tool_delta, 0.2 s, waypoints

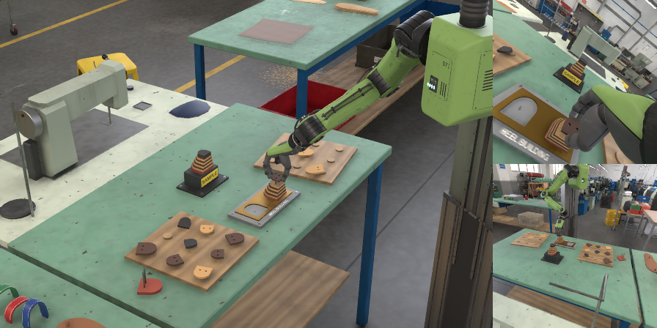R 88 1195 2021, -3 100 2, -83 -3 56, 30, tips 14 24 124, 24 68 125, 6 68 125, -10 43 56. Base. Camera 1283, 0 49 87, 100 1 0

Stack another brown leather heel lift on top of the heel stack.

R501499505501499502486t503530490i498484495m501486495r500500500 B500500500
